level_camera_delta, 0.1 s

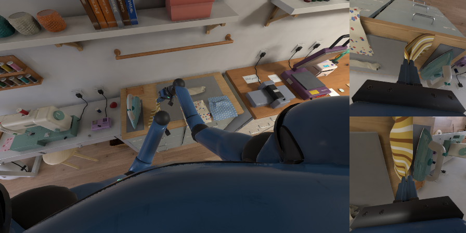R -117 699 512, -63 77 3, -74 -59 -31, 3. L -90 699 359, -13 89 43, -97 -2 -24, 3. Base. Camera 1715, 0 88 48, 100 0 0

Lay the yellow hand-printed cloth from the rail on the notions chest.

R519513504500500500497 L520513504501501496497 B500500500
